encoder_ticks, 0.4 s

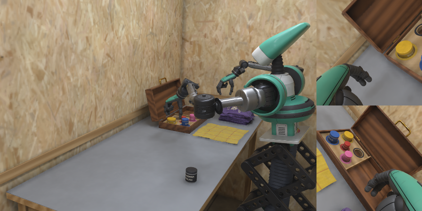R joints 76 91 -58 122 94 -61 3, 453 -305 201, 0 0 -100, 87 49 0, 50, tips 15 14 125, 24 79 126, 6 79 125, -10 40 66, -22 39 59. L joints 86 55 -76 110 57 -70 50, 561 170 141, 1 0 -100, -99 13 -1, 75, tips 15 -2 125, 23 -92 125, 6 -92 125, -10 -41 66, -22 -39 59. Torso joints 225. Base. Camera -377 1721 690, 54 -80 -26, -82 -57 2
2908,3083,1392,3437,3114,1357,2078,50,15,14,125,24,79,126,6,79,125,-10,40,66,-22,39,59,3023,2674,1182,3296,2693,1252,2611,75,15,-2,125,23,-92,125,6,-92,125,-10,-41,66,-22,-39,59,225,0,0,2048

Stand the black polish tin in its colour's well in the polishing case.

2908,3083,1392,3437,3113,1357,2078,49,15,15,125,24,79,126,6,79,125,-10,40,66,-21,39,59,3011,2864,1191,3426,2715,1257,2645,75,15,-2,125,23,-92,125,6,-92,125,-10,-41,65,-21,-39,59,225,0,0,2048
